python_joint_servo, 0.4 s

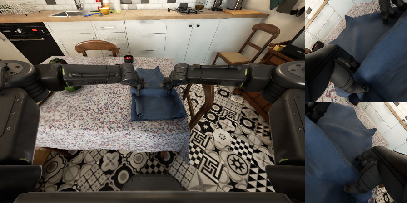R joints 100 35 -108 103 59 -58 69, 575 -81 -24, 2 1 -100, 98 20 2, 49, tips 12 8 105, 18 84 106, 4 56 105, -11 45 102, -23 41 92. L joints 100 33 -107 102 59 -59 70, 575 69 -24, 3 -1 -100, -98 20 -3, 27, tips 12 -5 104, 18 -43 105, 3 -47 105, -10 -42 102, -23 -40 92. Torso joints 515. Base. Head 0 49. Camera 130 0 383, 66 0 -75, 0 -100 0
right.servo_j([1.749, 0.606, -1.878, 1.792, 1.033, -1.009, 1.208])
right.gripper.move(0.049)
right.move_thumb(0.012, 0.008, 0.105)
right.move_index(0.018, 0.084, 0.106)
right.move_middle(0.004, 0.056, 0.105)
right.move_ring(-0.011, 0.045, 0.102)
right.move_little(-0.023, 0.041, 0.092)
left.servo_j([1.743, 0.573, -1.870, 1.780, 1.027, -1.022, 1.225])
left.gripper.move(0.027)
left.move_thumb(0.012, -0.005, 0.104)
left.move_index(0.018, -0.043, 0.105)
left.move_middle(0.003, -0.047, 0.105)
left.move_ring(-0.010, -0.042, 0.102)
left.move_little(-0.023, -0.040, 0.092)
torso.move(0.515)
base.move(0.000, 0.000, 0.000)
head.move(0.000, 0.849)

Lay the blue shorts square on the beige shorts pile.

right.servo_j([1.743, 0.605, -1.881, 1.790, 1.025, -1.005, 1.212])
right.gripper.move(0.029)
right.move_thumb(0.013, 0.017, 0.105)
right.move_index(0.018, 0.087, 0.105)
right.move_middle(0.004, 0.048, 0.105)
right.move_ring(-0.010, 0.039, 0.103)
right.move_little(-0.023, 0.040, 0.092)
left.servo_j([1.737, 0.573, -1.874, 1.779, 1.016, -1.018, 1.231])
left.gripper.move(0.020)
left.move_thumb(0.012, -0.007, 0.105)
left.move_index(0.018, -0.039, 0.104)
left.move_middle(0.003, -0.039, 0.105)
left.move_ring(-0.010, -0.038, 0.103)
head.move(-0.001, 0.849)
